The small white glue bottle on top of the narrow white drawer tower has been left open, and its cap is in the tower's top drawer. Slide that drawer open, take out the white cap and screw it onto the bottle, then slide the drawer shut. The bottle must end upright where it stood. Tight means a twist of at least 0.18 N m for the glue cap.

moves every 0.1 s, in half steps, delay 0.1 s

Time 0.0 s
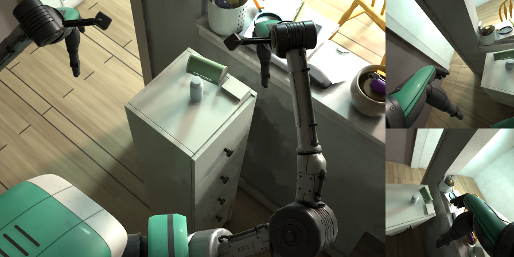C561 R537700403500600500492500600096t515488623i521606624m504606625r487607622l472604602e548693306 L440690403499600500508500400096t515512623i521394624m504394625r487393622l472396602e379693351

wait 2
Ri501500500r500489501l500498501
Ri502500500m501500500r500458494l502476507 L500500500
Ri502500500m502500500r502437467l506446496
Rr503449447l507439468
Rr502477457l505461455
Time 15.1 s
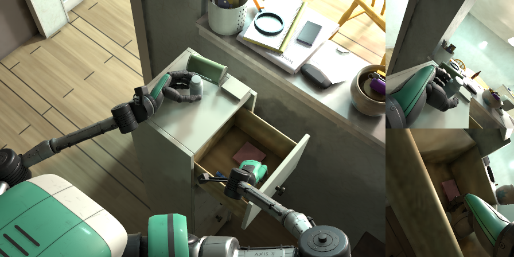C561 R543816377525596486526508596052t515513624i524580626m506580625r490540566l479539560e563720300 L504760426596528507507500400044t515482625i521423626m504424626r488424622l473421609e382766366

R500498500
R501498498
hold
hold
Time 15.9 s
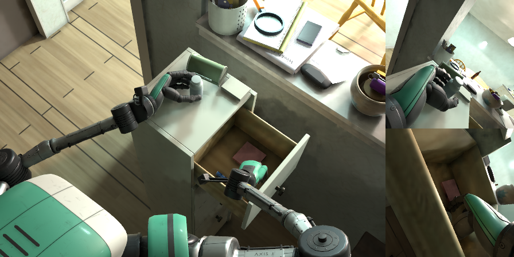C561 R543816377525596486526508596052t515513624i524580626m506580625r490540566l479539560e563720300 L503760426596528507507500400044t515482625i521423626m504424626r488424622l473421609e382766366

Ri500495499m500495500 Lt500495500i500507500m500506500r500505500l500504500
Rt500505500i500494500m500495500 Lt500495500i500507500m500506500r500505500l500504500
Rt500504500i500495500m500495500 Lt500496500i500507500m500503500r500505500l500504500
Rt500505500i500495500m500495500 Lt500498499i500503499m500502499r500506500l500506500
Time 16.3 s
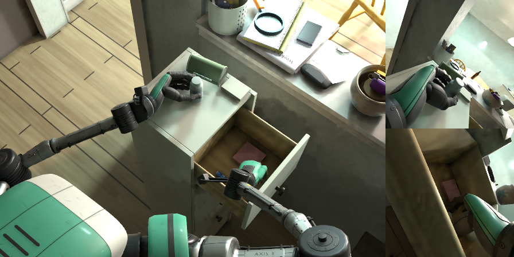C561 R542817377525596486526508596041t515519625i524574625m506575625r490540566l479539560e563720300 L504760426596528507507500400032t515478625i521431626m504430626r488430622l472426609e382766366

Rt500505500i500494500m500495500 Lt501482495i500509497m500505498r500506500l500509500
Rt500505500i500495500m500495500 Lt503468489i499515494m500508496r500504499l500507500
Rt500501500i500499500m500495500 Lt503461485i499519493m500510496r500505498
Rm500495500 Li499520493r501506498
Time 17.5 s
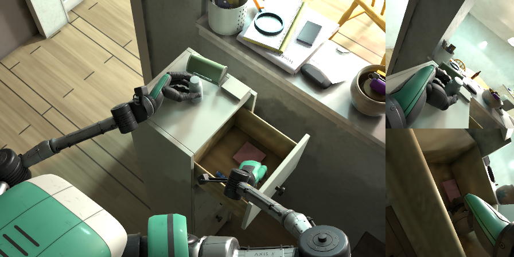C561 R542816377525596486526508596026t515526624i524568626m505567625r490540562l479540556e563720300 L503760426596528507507500400028t517475624i521433625m504432625r487434622l472436609e382766366

Rl500500498 Lt501464486r501506498
Rt505536485i497478492m500482492r500501497l500500498
Rr500501497l500501498
R500498500
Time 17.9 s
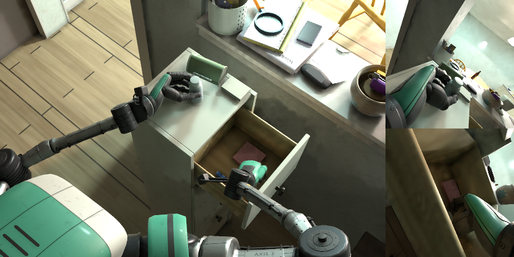C561 R542816377525596486526508596026t515526624i525568626m505566625r490540559l479540554e563720300 L503760426596528507507500400028t517475624i521433625m504432625r487434622l472436609e382766366

R503478503
R506450506r500501499l500501499
R509412511 Lt500464485
R512382515
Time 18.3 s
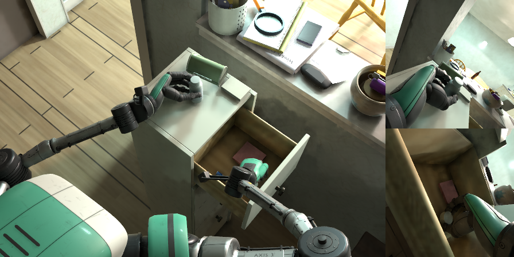C561 R543812377525596486526508596025t515526624i525567625m505566625r490541557l478541552e562717298 L504760426596528507507500400028t517475624i521433625m504432625r487434622l472436609e382766366

R513366517t505537484r499501499
R513362517
R508368520500496500500
R500378523500488500500
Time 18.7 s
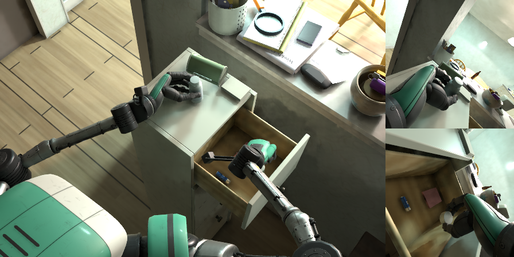C561 R546787380525596486526507596025t515526624i526567625m505566625r490542556l478542551e556708289 L503760425596528507507500400028t517475624i521433625m504432625r487434622l472436609e382766366

R487394532499474502500e504512493 Lt499465486
R472412539499460502500
R457428545500446500500
R447440550500438500500
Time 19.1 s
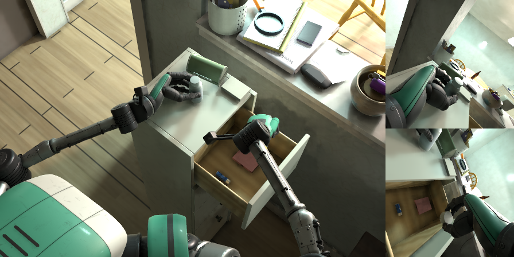C561 R543765386527596490509507599025t515526624i526567625m505566625r490543556l478542551e556709287 L503760425596528507507500400028t516475624i521433625m504432625r487434622l472436609e382766366

R444444553498432499500
R443448555498430499500
R447452550500438500500
R457460540500448500500e517556580
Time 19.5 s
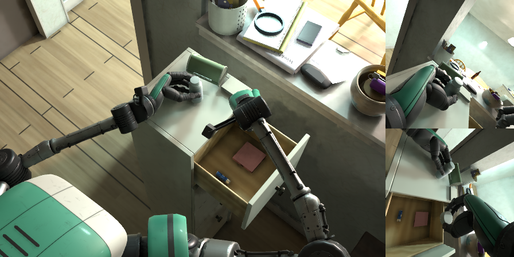C561 R533753397529596503464508593025t515526624i526567625m505566625r490543556l478542551e562718298 L503760425596528507507500400028t516475624i521433625m504432625r487434622l472436609e382766366

R463466534500454500500t506537485i495478492e505524559
R465464535500454500500e491478544
R459458541500448500500e477436537
R450454548502442501500e466420543
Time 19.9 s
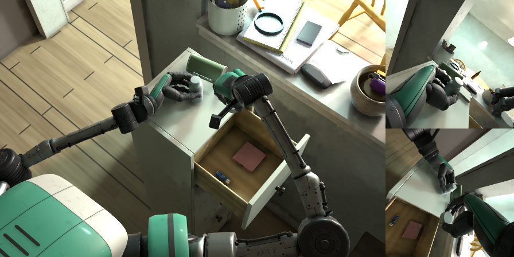C561 R525746405526596512434508575026t516526624i524568626m505566625r490543556l478542551e563722311 L504760426596528507507500400028t516475624i521433625m504432625r487434622l472436609e382766366

R438462559502438501500
R434476564501440503500m500484493
R434498564501448503500
R443512555502460501500
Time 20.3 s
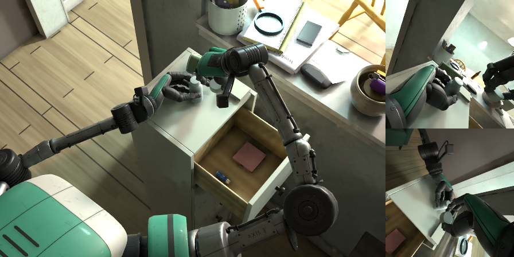C561 R513738416519596522410508542026t517526624i523568626m505565625r490543556l478542551e555707323 L503760425596528507507500400028t516475624i521433625m504432625r487433622l472436609e382765366

R457514540502474501500 Lt498465486
R472510526502484501500t502537484
R487504513
hold
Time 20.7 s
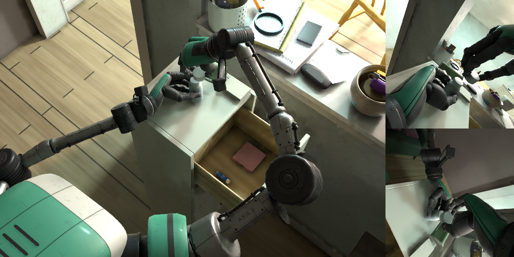C561 R503741425513596525403508522025t517526624i523568626m505565625r490543556l478542551e549703334 L503760426596528507507500400028t516475624i521433625m504432625r487433622l472436609e382765366

hold
hold
R497502501495500502500
R495506502490500503500
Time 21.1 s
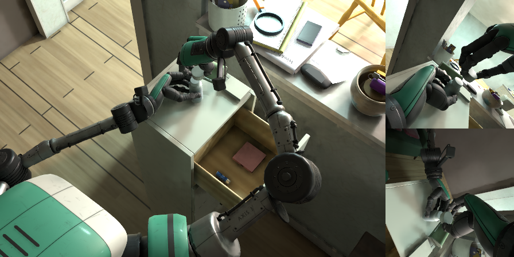C561 R503741426513596526403507521026t516526624i523568626m505565625r490543556l478542551e549703334 L504760425596528507507500400028t515475624i521433625m504432625r487433622l472436609e382765366

R492508504484500505500
R490510505482500504500
R492508504484502505500
R495506502489502502500t502537485
